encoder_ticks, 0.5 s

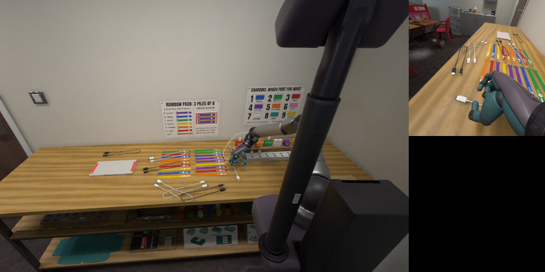R joints 15 76 41 65 0 71 -75, 519 173 58, -51 -2 -86, -4 100 0, 15, tips 17 26 106, 17 68 108, 6 43 74, -10 40 66, -21 39 59. Torso joints 721. Base. Camera -380 354 823, 85 2 -52, 2 -100 0
2215,2909,2518,2782,2044,2858,1200,15,17,26,106,17,68,108,6,43,74,-10,40,66,-21,39,59,721,0,0,2048

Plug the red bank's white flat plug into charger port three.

2212,2911,2517,2797,2038,2842,1192,15,16,26,106,17,69,108,6,43,74,-10,40,66,-21,39,59,721,0,0,2048
